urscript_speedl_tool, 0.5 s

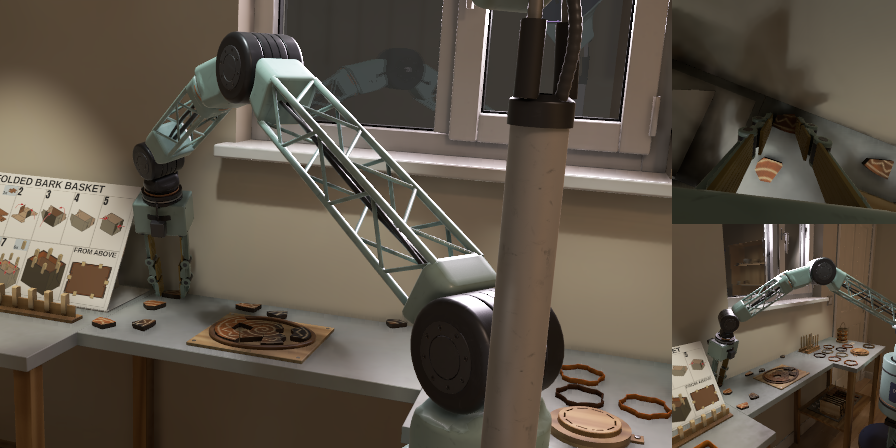R -370 555 1841, 2 95 31, 100 0 -7, 46. Base. Camera 586, 1 21 98, 100 -5 0

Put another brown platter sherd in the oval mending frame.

speedl(in_tool([-0.001, 0.009, -0.043, 0.04, -0.01, -0.10]), a=5)
rq_move(194)
set_base([0.000, 0.000, 0.000])
